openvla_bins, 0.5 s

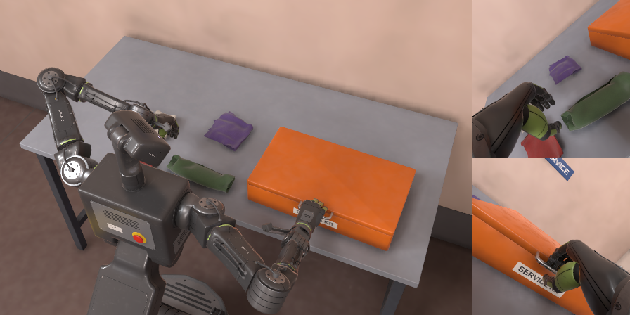R 244 185 1805, 25 15 95, 33 -94 6, 17, tips 15 31 125, 21 63 125, 4 63 125, -12 64 122, -28 66 109. L -241 -64 1958, 8 69 72, -51 65 -57, 36, tips 15 -22 124, 21 -73 126, 4 -72 125, -13 -73 121, -27 -75 109. Base. Camera 1562, -2 -67 -74

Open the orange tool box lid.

128 128 128 128 128 128 0 128 134 128 128 120 128 128 121 128 128 121 128 128 121 128 128 128 128 128 128 128 95 128 128 128 128 128 128 128 128 128 128 128 128 128 128 128 128 128 128
